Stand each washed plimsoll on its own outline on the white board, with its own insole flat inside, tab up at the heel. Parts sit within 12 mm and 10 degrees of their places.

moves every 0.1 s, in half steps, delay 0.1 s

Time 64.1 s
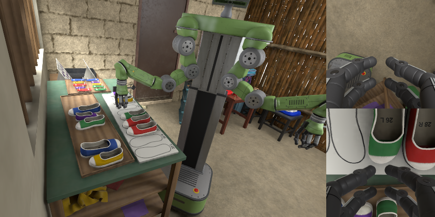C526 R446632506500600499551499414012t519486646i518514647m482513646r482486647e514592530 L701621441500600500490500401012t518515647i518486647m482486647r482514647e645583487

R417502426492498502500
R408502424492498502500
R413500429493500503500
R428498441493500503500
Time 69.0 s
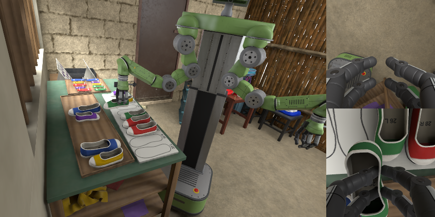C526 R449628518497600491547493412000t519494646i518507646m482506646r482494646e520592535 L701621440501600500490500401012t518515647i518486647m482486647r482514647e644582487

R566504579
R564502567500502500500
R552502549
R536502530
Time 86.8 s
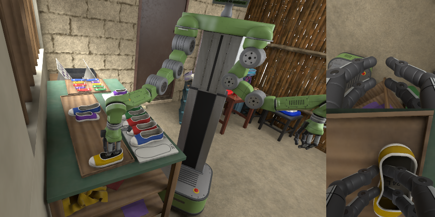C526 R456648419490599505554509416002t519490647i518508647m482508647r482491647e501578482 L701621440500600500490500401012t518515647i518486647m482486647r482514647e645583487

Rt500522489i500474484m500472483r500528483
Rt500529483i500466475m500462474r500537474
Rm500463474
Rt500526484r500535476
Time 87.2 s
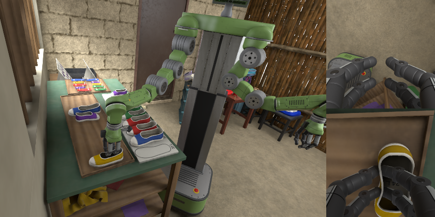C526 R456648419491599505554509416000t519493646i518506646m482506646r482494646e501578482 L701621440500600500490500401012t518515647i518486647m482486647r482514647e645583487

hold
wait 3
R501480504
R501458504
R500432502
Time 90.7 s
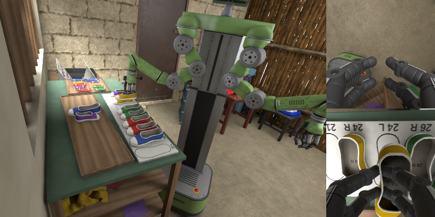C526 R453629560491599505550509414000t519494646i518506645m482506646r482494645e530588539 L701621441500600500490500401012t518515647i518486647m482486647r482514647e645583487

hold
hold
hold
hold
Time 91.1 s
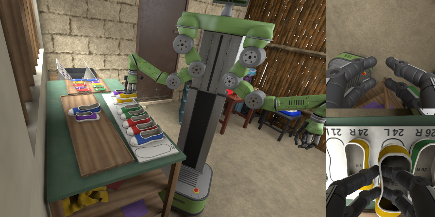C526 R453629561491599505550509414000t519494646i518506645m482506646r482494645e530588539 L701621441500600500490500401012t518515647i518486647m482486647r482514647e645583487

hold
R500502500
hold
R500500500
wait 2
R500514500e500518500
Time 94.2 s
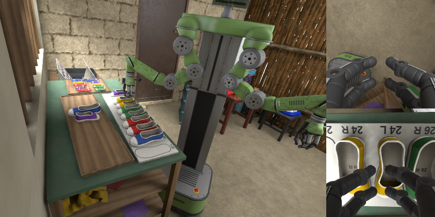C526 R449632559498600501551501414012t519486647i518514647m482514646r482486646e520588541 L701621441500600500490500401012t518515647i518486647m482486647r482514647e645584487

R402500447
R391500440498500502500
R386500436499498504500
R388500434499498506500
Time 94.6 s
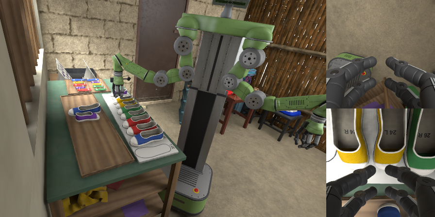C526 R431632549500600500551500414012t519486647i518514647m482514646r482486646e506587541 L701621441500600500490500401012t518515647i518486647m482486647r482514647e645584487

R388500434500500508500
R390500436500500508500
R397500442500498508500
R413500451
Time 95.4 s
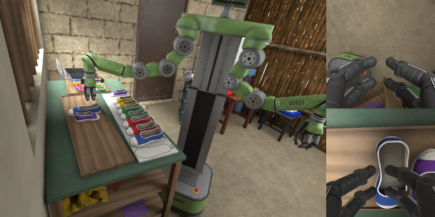C526 R392633526495600500553503415012t519486647i518514647m482514646r482486646e472576532 L701621440501600500490500401012t518515647i518486647m482486647r482514647e645584487

hold
hold
hold
hold
hold
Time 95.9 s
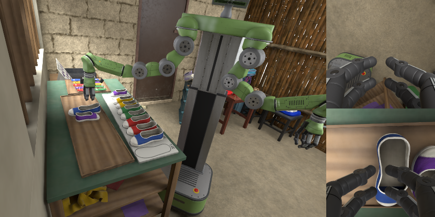C526 R392633526494600500553503415012t519486647i518514647m482514646r482486646e472576532 L701621440501600500490500401012t518515647i518486647m482486647r482514647e645584487

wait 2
R500512502
R498526500
R498540500
R498546500500498502500
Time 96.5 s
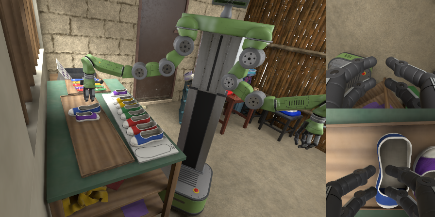C526 R392636526494600500553503415012t519486647i518514647m482514646r482486646e472577532 L701621440501600500490500401012t518515647i518486647m482486647r482514647e645584487

R498544500
R500534502t500503500i500496499m500498500r500502500
R502524502500500500500t500505500i500494499m500496500r500505500
R502514502t500505500i500495500
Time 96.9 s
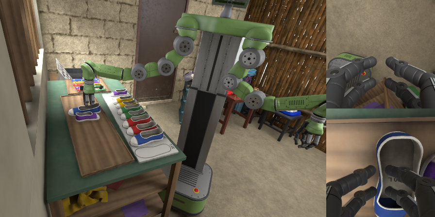C526 R391646526494600500554503416009t519487647i518513647m482513646r482487646e471579532 L701621440501600500490500401012t518515647i518486647m482486647r482514647e645584487

R502506502t500505500i500496500m500496500r500505500
Rt499500500i500496500m500496500r500505500
Rt500499500i500495500m500499500r500505500
Rt500506497i500492496m500492496r500508496
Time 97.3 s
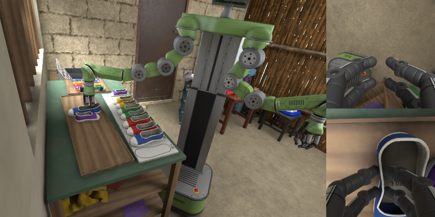C526 R391647526494600500553503416002t518491647i518509647m482510647r482492647e471580532 L701621440501600500490500401012t518515647i518486647m482486647r482514647e645584487

Rt500518491i500479488m500478488r500522487
Rt500526485i500467477m500467478r500534476
Rt500527484i500465475m500465476r500535475
Rt500525485
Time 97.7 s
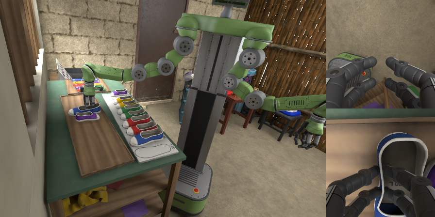C526 R391647526494600500553503416000t519494645i518507646m482508645r482494645e472580532 L701621440501600500490500401012t518515647i518486647m482486647r482514647e645584487

Rm500466477
Ri500465475
R500494500
hold
hold
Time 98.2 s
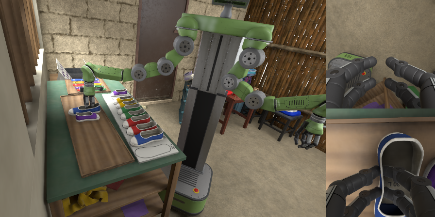C526 R391647526494600500554503416000t519494645i518507646m482508645r482494645e471580532 L701621440501600500490500401012t518515647i518486647m482486647r482514647e645584487

hold
R502480502
R502458502
R502434502
R504420501
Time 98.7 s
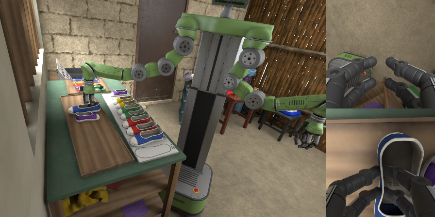C526 R391642526494600500554504416000t519494645i518507646m482508645r482494645e472578532 L701621440501600500490500401012t518515647i518486647m482486647r482514647e645584487

R513426493
R526448485
R549474470
R569490456
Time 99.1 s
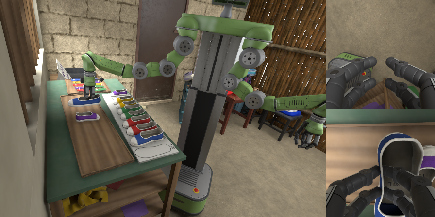C526 R393629524493600500553504416000t519494645i518507646m482508645r482494645e474576532 L701621441501600500490500401012t518515647i518486647m482486647r482514647e645584487

R589498444
R600498438500502498500
R606498435
R604498435
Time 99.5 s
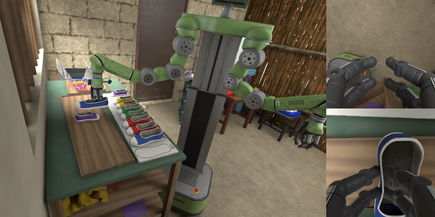C526 R411628513493600500553504415000t519494645i518507646m482507645r482494645e488584528 L701621440501600500490500401012t518515647i518486647m482486647r482514647e645584487

R603500433
R603500433
R603500433
R604500435498502498500
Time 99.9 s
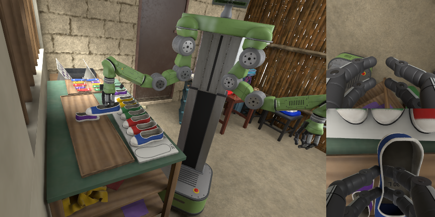C526 R433628499493600500553504415000t519494645i518507646m482507645r482494645e505589526 L701621440501600500490500401012t518515647i518486647m482486647r482514647e645584487

R604500435
R604500435
R604500435
R604502435499502496500
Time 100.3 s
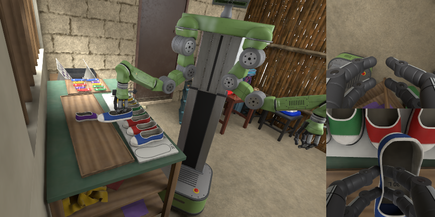C526 R457628483493600500552504415000t519494645i518507646m482507645r482494645e520593526 L701621440501600500490500401012t518515647i518486647m482486647r482514647e645584487

R601502434
R601500434
R604500435
R604500435
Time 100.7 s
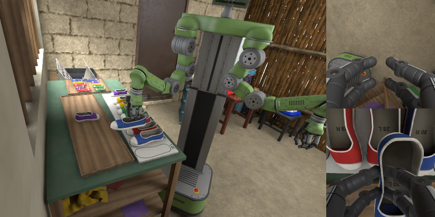C526 R476628470494600500551503414000t519494645i518507646m482507645r482494645e525594526 L701621440501600500490500401012t518515647i518486647m482486647r482514647e645584487

R604502435
R602502436498502498500
R593500441
R578500450
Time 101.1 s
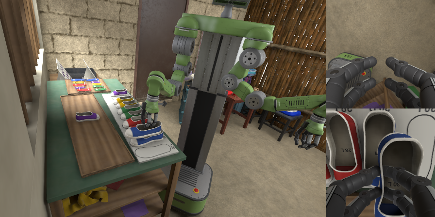C526 R498628456494600500550503414000t519494645i518507646m482507645r482494645e528595522 L701621440501600500490500401012t518515647i518486647m482486647r482514647e645584487

R556500465i500464474r500533477
R535500481
R515500493
hold
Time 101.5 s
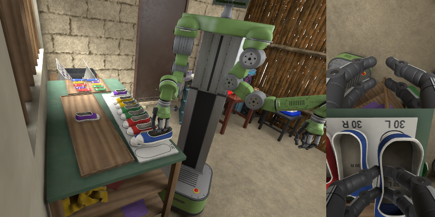C526 R511629447494600500550503414000t519494645i518507646m482507645r482494645e530595517 L701621440500600500490500401012t518515647i518486647m482486647r482514647e645584487

hold
hold
hold
hold
hold
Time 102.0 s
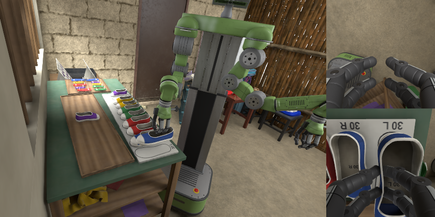C526 R511629447494600500550502414000t519494645i518507646m482507645r482494645e530595517 L701621440500600500490500401012t518515647i518486647m482486647r482514647e645584487

R498500502
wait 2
R498498502
hold
R498506502
R501522504
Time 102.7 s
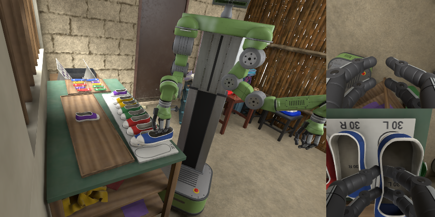C526 R511629447494600500550502414000t519494645i518507646m482507645r482494645e530596517 L701621440500600500490500401012t518515647i518486647m482486647r482514647e645584487

R501538504e502518512
R499550504498500498500e503516518
R499552504
R501548504
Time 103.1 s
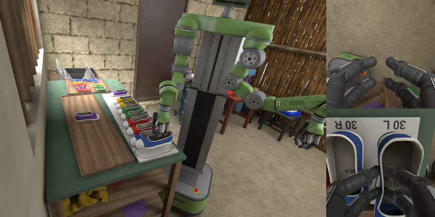C526 R511637447495600499550502414000t519494645i518507646m482507645r482494645e530599519 L701621440500600500490500401012t518515647i518486647m482486647r482514647e645584487

R500536502
R498526502
R498516502t500513494i500480489m500481491r500518490
R500508502t500501500i500499500m500499500r500501500
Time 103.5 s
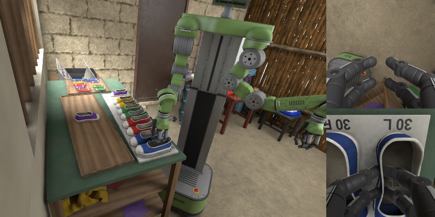C526 R511646447495600499550502414000t519494645i518507646m482507645r482494645e531603521 L701621440500600500490500401012t518515647i518486647m482486647r482514647e645584487

R500502502t500499500i500501500m500501500r500499500
Rt500499500i500501500m500501500r500499500
Rt500499499i500501499m500501499r500499499
Rt500498499i500502499m500502499r500498499
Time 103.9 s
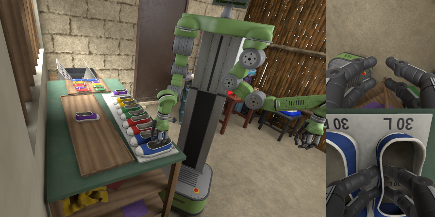C526 R511646447495600499550501414002t519491646i518509646m482510646r482491646e531603521 L701621440500600500490500401012t518515647i518486647m482486647r482514647e645584487

Rt500497499i500503499m500503499r500497499
Rt500497500i500503500r500498500
Rm500501501r500497501
R498484502t500498501i500502501m500501501
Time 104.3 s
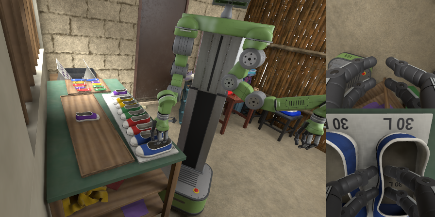C526 R511647447495600499550501414007t519488645i518512645m482512645r482489645e531603521 L701621440500600500490500401012t518515647i518486647m482486647r482514647e645584487

R498456502i500502501m500501501r500497501
R493436503502494498500t500498501m500501501
R485432507501488496500
R466448515501474496500
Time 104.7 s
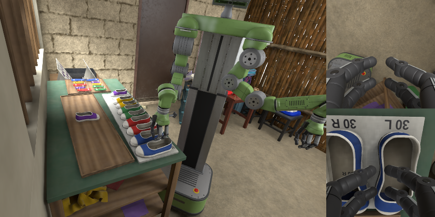C526 R510637448496600499553501415011t519486646i518513646m482514646r482487646e530600520 L701621440500600500490500401012t518515647i518486647m482486647r482514647e645584487

R446476525503458495500
R424494531503442495500
R411498535502430498500
R406500538502426500500
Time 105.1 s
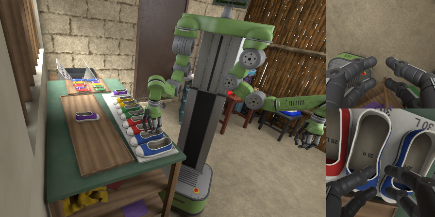C526 R498632453500600500579500438011t519486646i518514646m482514646r482486646e528594520 L701621440500600500490500401012t518515647i518486647m482486647r482514647e645584487

R404500541500424500500
R404500541500424502500
R404500539503422504500
R406498538503422506500
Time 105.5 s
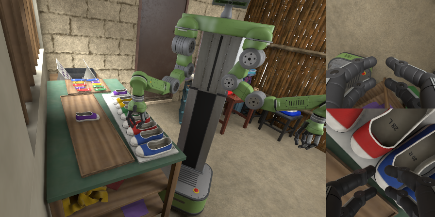C526 R475632462500600501600500497011t519486646i518514646m482514646r482486646e521588520 L701621440500600500490500401012t518515647i518486647m482486647r482514647e645584487

R406498538501422506500
R404498539501424506500
R404498539501424506500
R404498539499424506500
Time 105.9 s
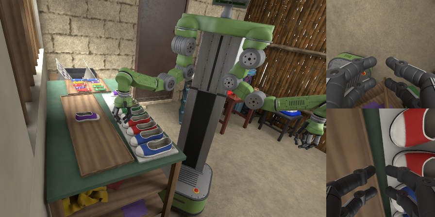C526 R454632470497600501586502551011t519486646i518514646m482514646r482486646e513584519 L701621440500600500490500401012t518515647i518486647m482486647r482514647e645584487

R406500538499422506500
R406500538499422506500
R404498539499424504500
R404498539497424505500
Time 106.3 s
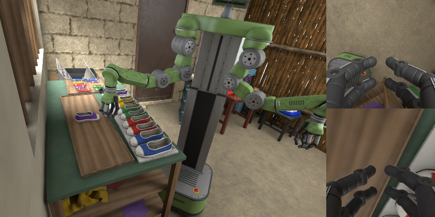C526 R433632478495600498544504589011t519486646i518514646m482514646r482486646e502580518 L701621440500600500490500401012t518515647i518486647m482486647r482514647e645584487

R403500537497422505500e439458501 Le500502500
R403500537497422505500
R404498539495424505500
R409500538495428505500
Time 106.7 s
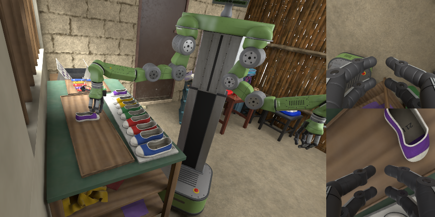C526 R415632485496600493496507600011t519486646i518514646m482514646r482486646e491573519 L701621440500600500490500401012t518515647i518486647m482486647r482514647e645584487

R419498532497436505500e427478504
R437498524497448505500e440488503 Le500502500
R460498514498466502500
R479496508498482502500
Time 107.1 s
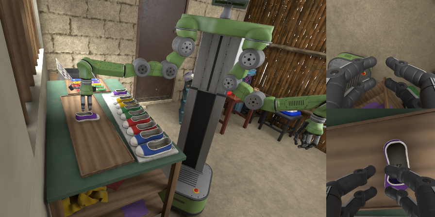C526 R399633492499599489453509588011t519486646i518514646m482514646r482486646e474566520 L701621440501600500490500401012t518515647i518486647m482486647r482514647e645584487

R493498503
R500498502
hold
hold
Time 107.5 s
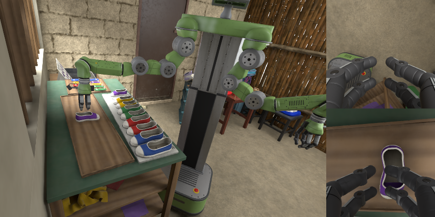C526 R398633492499599488450509586011t519486646i518514646m482514646r482486646e472566520 L701621440501600500490500401012t518515647i518486647m482486647r482514647e645584487

hold
hold
R504498499
hold
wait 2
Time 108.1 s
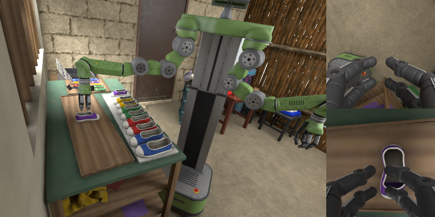C526 R398633492498599489450509586011t519486646i518514646m482514646r482486646e473566520 L701621440501600500490500401012t518515647i518486647m482486647r482514647e645584487

R501512504500498500500
R501530506
R501544506
R499548504
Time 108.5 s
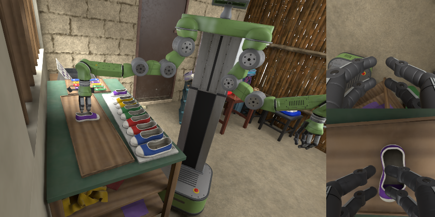C526 R398637492499599489449509586011t519486646i518514646m482514646r482486646e473567520 L701621440501600500490500401012t518515647i518486647m482486647r482514647e645584487

R500546502
R500536502t500502500i500498500m500497500r500502500
R502526502t500505500i500496500m500495500r500504500
R502516502i500495500
